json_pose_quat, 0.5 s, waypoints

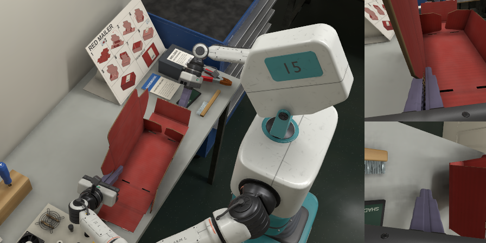R 475 -230 35, -5 71 -71, 10 71 70, 0. L 539 111 55, 6 -92 -38, -100 -7 1, 3. Base. Camera -9 868 1477, 25 -58 -78, -89 -46 6
{"right": {"position": [0.475, -0.230, 0.035], "rotation": [0.040, -0.037, -0.923, -0.382], "gripper": 0.000}, "left": {"position": [0.539, 0.111, 0.055], "rotation": [0.383, 0.607, -0.565, 0.406], "gripper": 0.003}, "base": [0.000, 0.000, 0.000]}

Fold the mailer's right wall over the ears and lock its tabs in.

{"right": {"position": [0.474, -0.230, 0.032], "rotation": [0.038, -0.037, -0.924, -0.380]}, "left": {"position": [0.539, 0.111, 0.057], "rotation": [0.384, 0.604, -0.565, 0.410], "gripper": 0.000}}
